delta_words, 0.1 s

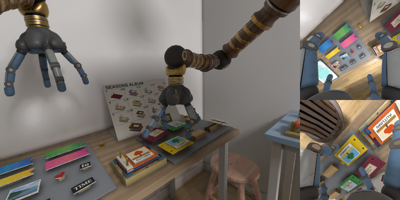R 87 232 530, -4 100 -3, -58 0 82, 99, tips 0 -59 179, 146 0 157, 0 59 179, -145 0 159. L -339 14 485, 0 100 6, 71 -4 70, 195, tips 0 110 179, 110 0 179, 0 -110 179, -110 0 179. Base. Camera 1125, -2 19 98, 100 8 0

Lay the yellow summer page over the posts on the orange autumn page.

R right 1 down 11 close 4t500501500i497500503m500497500r501500500 L right 0 B500500500
